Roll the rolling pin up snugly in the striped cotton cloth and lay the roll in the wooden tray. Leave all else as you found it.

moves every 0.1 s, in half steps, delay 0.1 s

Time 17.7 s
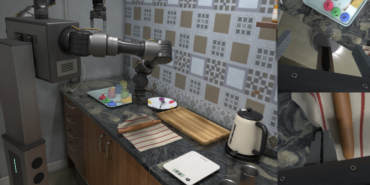C521 R507671599500600500552500415002e530565555 L431561707500600500580500440110e378494671

R539504433
R538518435
R534530442
R528542454
R521550467
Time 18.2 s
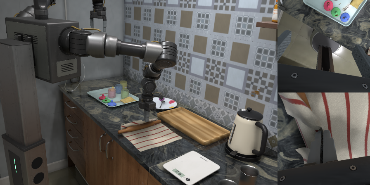C521 R517673582500600500552500415002e533565537 L431561707500600500580500440110e378494671

R513548479
R506540489
R502528494
R501518496
hold
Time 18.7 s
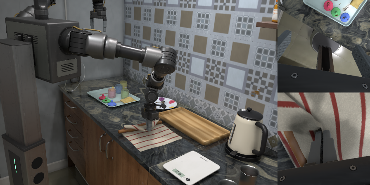C521 R521684577500600500553500415002e532571534 L431561707500600500580500440110e378494671

hold
hold
hold
hold
R501500496500500500518e501494503
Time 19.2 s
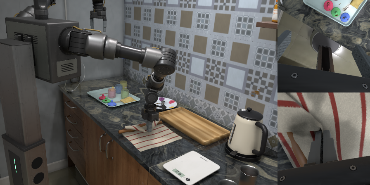C521 R521685577500600500552500415002e532572534 L431561707500600500580500440110e378494671

R502496494502500501523
R501486498508500503500
R496474501518498504528
R480454504536496506500
R462438506554496509510
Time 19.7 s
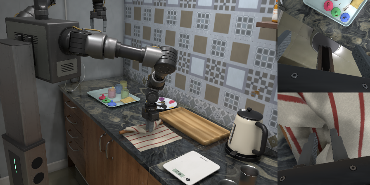C521 R521683577499600506553506415030e532570529 L431561707500600500580500440110e378494671

R448436504561496512500
R440444503562494510500
R434452501558494509500
R432460503556496508500
R430466500554496507500
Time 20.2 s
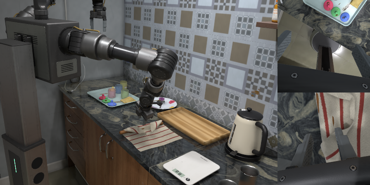C521 R508668577489585551554548431040e525566496 L431561707500600500580500440110e378494671

R431468498551498506500
R429472493551498506500
R427474493551498504500e489542494
R425478490548500501500e487562502
R425482490545502498500e483576507
